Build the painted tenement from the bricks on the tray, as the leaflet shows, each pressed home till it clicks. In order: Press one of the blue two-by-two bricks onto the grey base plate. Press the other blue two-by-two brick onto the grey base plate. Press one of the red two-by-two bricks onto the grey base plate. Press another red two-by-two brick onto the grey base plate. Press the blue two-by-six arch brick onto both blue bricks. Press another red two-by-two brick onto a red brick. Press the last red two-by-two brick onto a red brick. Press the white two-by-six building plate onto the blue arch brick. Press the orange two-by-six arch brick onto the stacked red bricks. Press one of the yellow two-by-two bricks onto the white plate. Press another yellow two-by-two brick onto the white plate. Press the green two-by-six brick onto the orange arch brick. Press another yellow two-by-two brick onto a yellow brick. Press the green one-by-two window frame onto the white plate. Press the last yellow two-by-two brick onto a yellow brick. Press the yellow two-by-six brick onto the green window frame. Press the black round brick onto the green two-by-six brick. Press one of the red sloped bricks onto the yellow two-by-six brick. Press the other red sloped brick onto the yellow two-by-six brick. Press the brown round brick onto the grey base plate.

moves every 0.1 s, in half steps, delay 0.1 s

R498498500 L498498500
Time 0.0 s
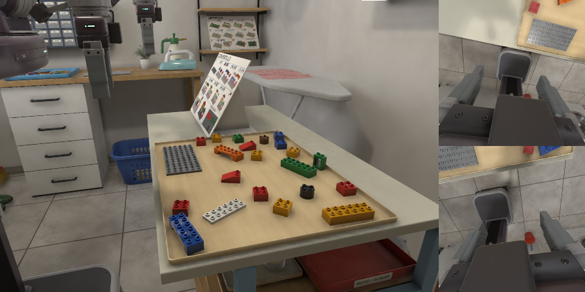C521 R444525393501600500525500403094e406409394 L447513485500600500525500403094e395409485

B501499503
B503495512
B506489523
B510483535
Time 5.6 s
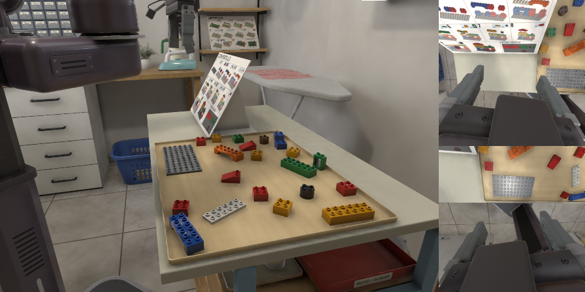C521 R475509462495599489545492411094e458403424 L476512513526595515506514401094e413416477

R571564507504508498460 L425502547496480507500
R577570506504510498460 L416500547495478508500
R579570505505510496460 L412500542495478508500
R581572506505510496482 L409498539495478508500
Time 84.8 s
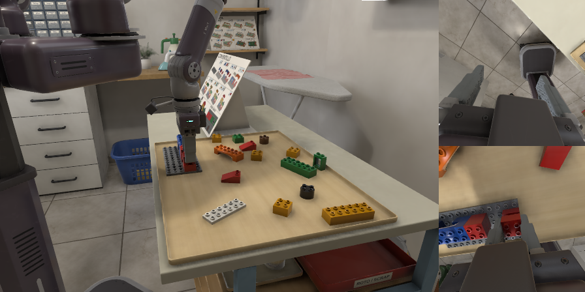C521 R479579431500600500522500402030e498457450 L398512534500600500567500426094e381407487

R501498498
R503500499
R501500503
R495500504
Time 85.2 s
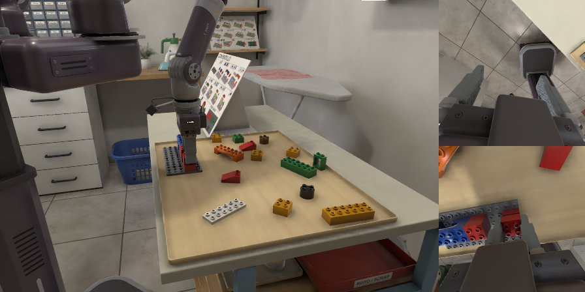C521 R479579431500600500522500402030e498457450 L398512534500600500567500426094e381407487

R494500501
R494500494
R498500492
R503500492
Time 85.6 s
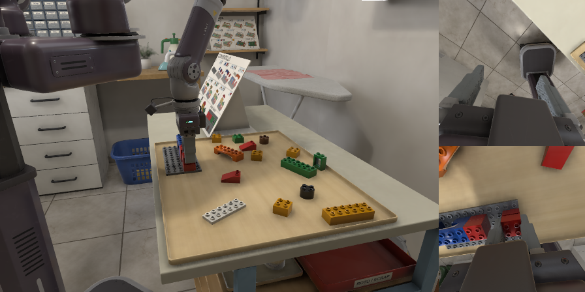C521 R478579431500600501522500402030e497458450 L398512534500600500567500426094e381407487

R504506498
R501512503
R501514503
R499512502
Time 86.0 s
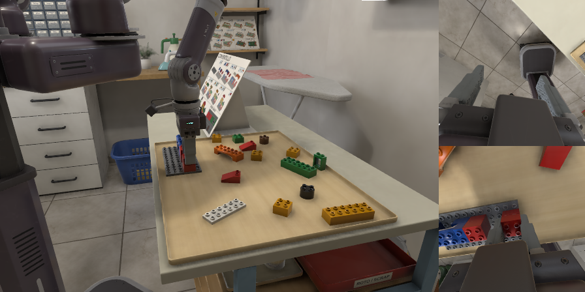C521 R479580431500600500522500402030e498458450 L398512534500600500567500426094e381407487

R500506500
R500500500500500500510
R500498500500500500508
hold
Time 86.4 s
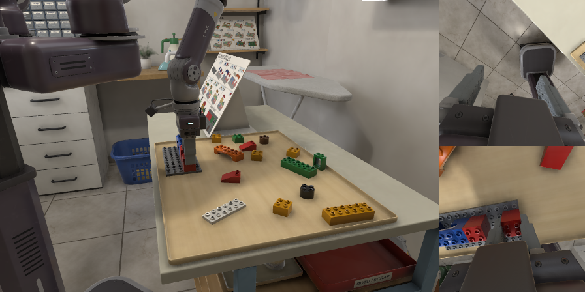C521 R479580431500600501522500402037e498458450 L398513534500600500567500426094e381407487

hold
hold
hold
hold
R500470500500498500500
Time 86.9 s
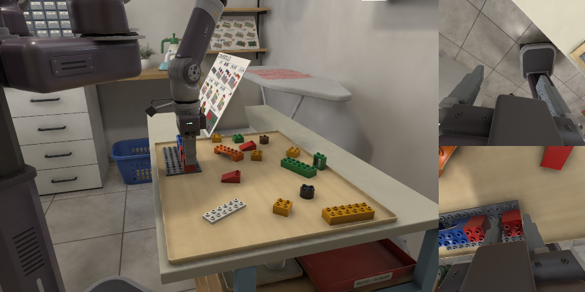C521 R479580431500600500522500402038e498458450 L398512534500600500567500426094e381407487

R508446498500494500507
R537444490500488500500
R562460477500482500500
R563484445500480500500
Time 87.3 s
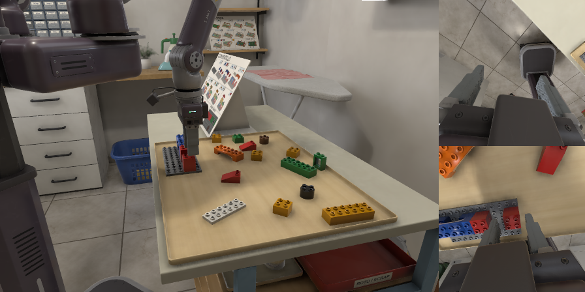C521 R482571431500600500526500404045e499448445 L398512534500600500567500426094e381407487

R550506413500480500500
R537514396500480500500
R528514392498480499500
R523514392498480499500
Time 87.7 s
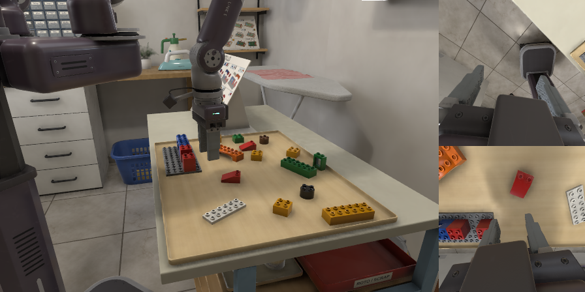C521 R493571415499600501540501408045e513447420 L398512534500600500567500426094e381407487

R523516392498478499500
R521518395498480499500
R519518403497480498500
R516520422497480498500
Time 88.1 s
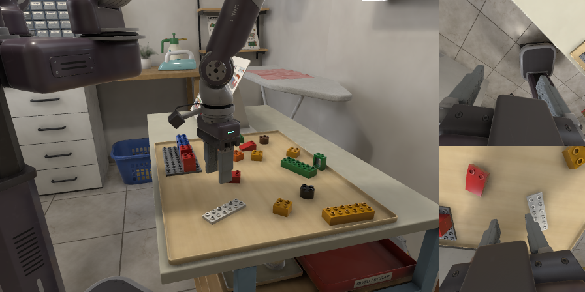C521 R499575390500600501555501416045e515450384 L398512534500600500567500426094e381407487

R511520445498480499500
R505512473
R499504490
hold
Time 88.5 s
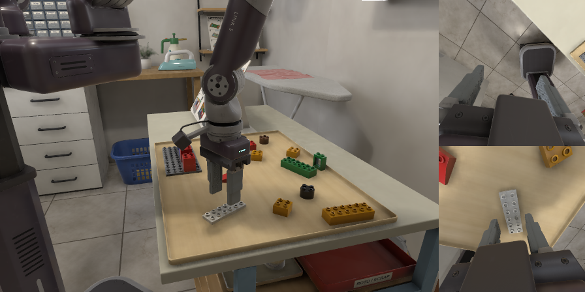C521 R501578381500600501564501423045e514452376 L398512534500600500567500426094e381407487

hold
R499520502
R501540503
R499542502
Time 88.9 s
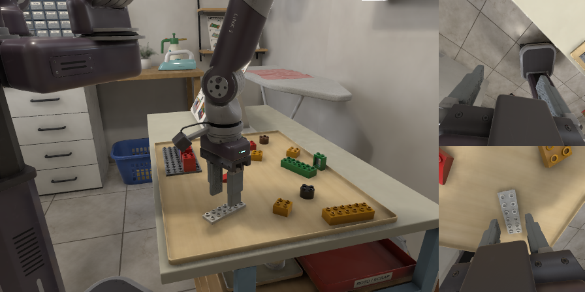C521 R501581381500600500564500423045e515457376 L398512534500600500567500426094e381407487

R497528501
R497514501
hold
hold
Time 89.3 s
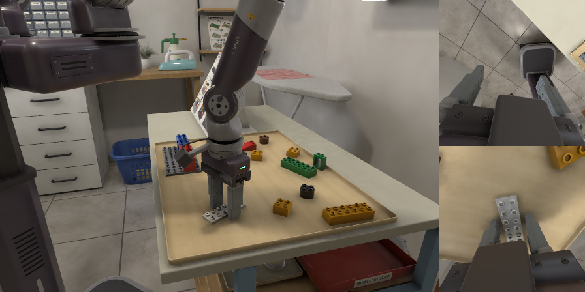C521 R501587381500600500564500423045e516462376 L399512534500600500567500426094e381407487

R498498499498500499473
R498498499
R497498501500500500500
hold
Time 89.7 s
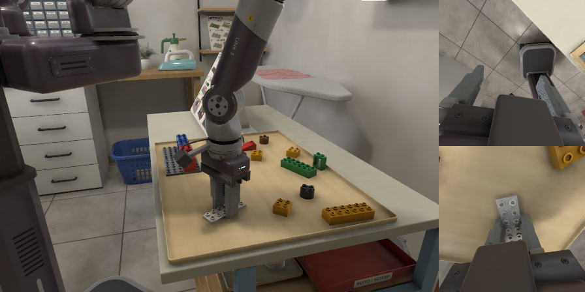C521 R501587381500600500564500423031e516462376 L398512534500600500567500426094e381407487

R499494502
R500470504500496500500
R498446515500492500500
R495442546500480500500
R489452581500470500500
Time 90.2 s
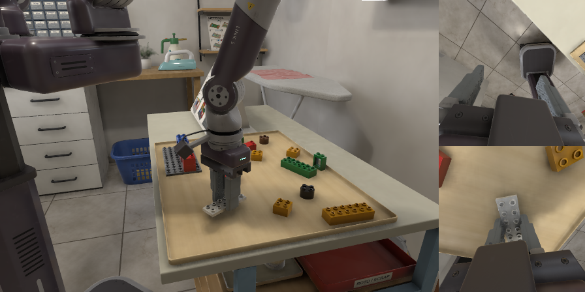C521 R501579384500600500567500426031e516453382 L398512534500600500567500426094e381407487

R487468603500464500500
R486482612502460501500
R483490613502460501500
R476492610503462499500
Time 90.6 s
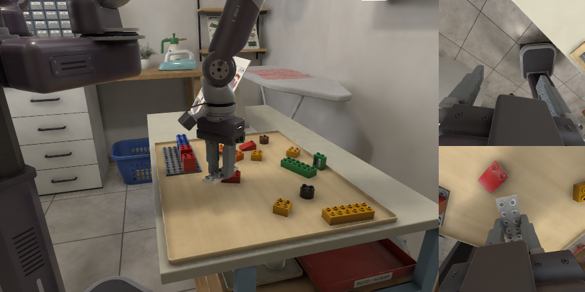C521 R499574405500600499584499446031e515449412 L398512534500600500567500426094e381407487

R463494607503462499500
R455494604503460502500
R449492603503460502500
R444492600502462501500
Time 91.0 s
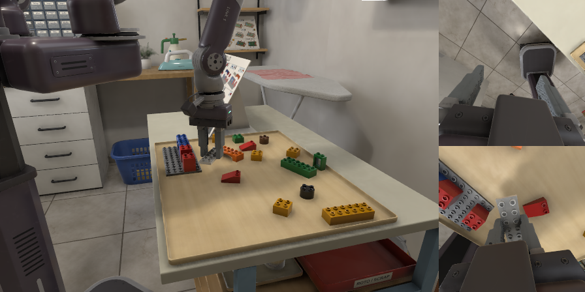C521 R492573428500600499596499472031e503447440 L398512534500600500567500426094e381407487

R441494597502462501500
R439494596502460501500
R443496594502460501500
R447500587501462503500
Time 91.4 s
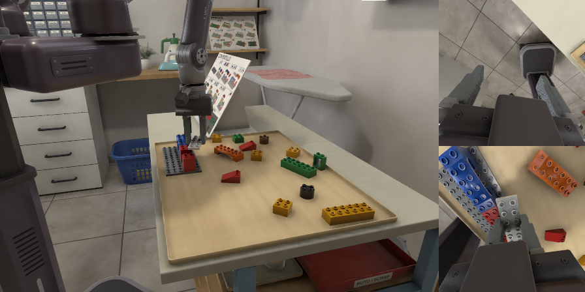C521 R481572446501600499600499496031e487445456 L398512534500600500567500426094e381407487

R459506569501468503500
R472510548502474501500
R484508525502486501500
hold
